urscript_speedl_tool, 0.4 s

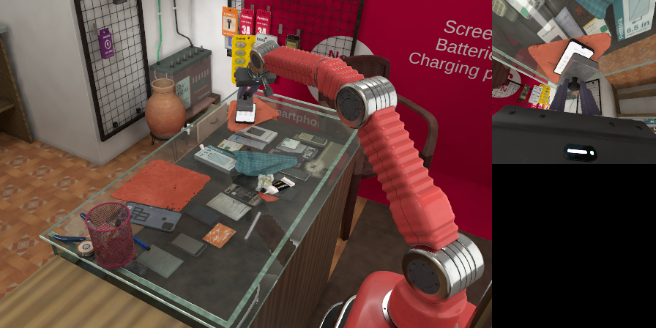R 22 665 1383, -20 76 62, -95 -1 -31, 27. Camera 772, 2 58 82, 100 -4 0

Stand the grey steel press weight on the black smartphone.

speedl(in_tool([-0.003, -0.035, 0.126, 0.07, -0.01, 0.06]), a=5)
rq_move(236)
